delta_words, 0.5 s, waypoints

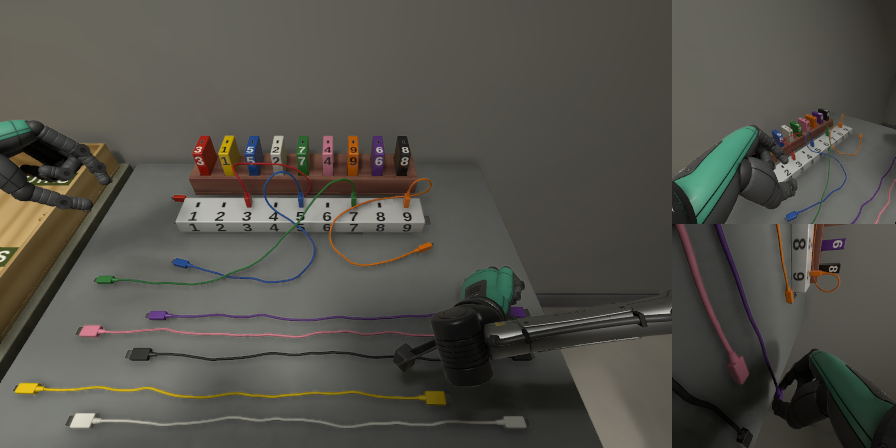R 276 484 228, 78 63 -1, 0 1 100, 5, tips 15 33 124, 16 62 125, 7 44 64, -10 42 58, -22 41 52. L -309 280 296, 58 81 3, -31 26 -91, 12, tips 15 -28 124, 15 -66 125, 6 -44 75, -10 -40 66, -21 -39 60. Base. Head 0 44. Camera 519, 0 76 65, 100 0 0

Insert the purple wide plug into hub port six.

R left 3 up 18 away 2 tipleft 1 close 5t501509498i501491498m500501499r500501498l500501499 L open 1t500500500i500500500m500500499r500500499l500500500 B500500500
